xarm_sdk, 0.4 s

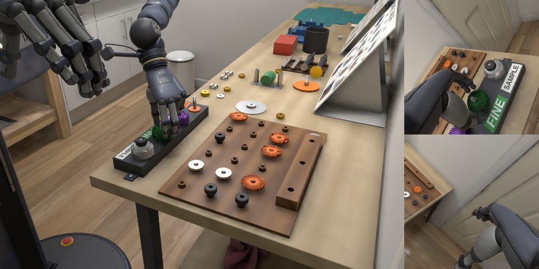R 440 -277 331, 0 0 -100, 100 0 0, 96, tips 15 -12 123, 21 106 124, 4 106 125, -13 107 122, -28 104 102. L 413 85 62, 0 0 -100, -72 70 0, 50, tips 16 -13 124, 24 -78 126, 7 -78 125, -10 -43 56, -22 -42 51. Base. Camera 703 -587 472, -24 83 -51, 96 27 -1
right.set_servo_cartesian([439.7, -277.4, 331.2, -180.0, 0.0, 90.0])
right.set_gripper_position(850)
right.move_thumb(14.9, -12.0, 123.1)
right.move_index(21.1, 105.7, 124.2)
right.move_middle(3.9, 106.3, 125.3)
right.move_ring(-12.5, 106.7, 121.6)
right.move_little(-28.2, 104.4, 102.2)
left.set_servo_cartesian([413.0, 84.9, 62.2, 179.8, -0.1, -134.1])
left.set_gripper_position(444)
left.move_thumb(16.0, -12.8, 124.1)
left.move_index(24.2, -78.1, 125.5)
left.move_middle(6.6, -77.9, 125.4)
left.move_ring(-10.3, -43.0, 55.5)
left.move_little(-22.1, -42.0, 50.9)
base.move(0.0, 0.0, 0.0)

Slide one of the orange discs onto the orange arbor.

right.set_servo_cartesian([439.7, -277.6, 331.3, -180.0, 0.0, 90.0])
left.set_servo_cartesian([428.7, 102.5, 93.6, 179.9, -0.1, -133.5])
left.set_gripper_position(568)
left.move_thumb(15.0, -6.8, 124.1)
left.move_index(24.1, -85.7, 125.6)
left.move_middle(6.6, -86.5, 125.4)
left.move_ring(-10.2, -40.3, 63.5)
left.move_little(-21.5, -38.9, 55.4)
base.move(0.1, 0.0, 0.0)
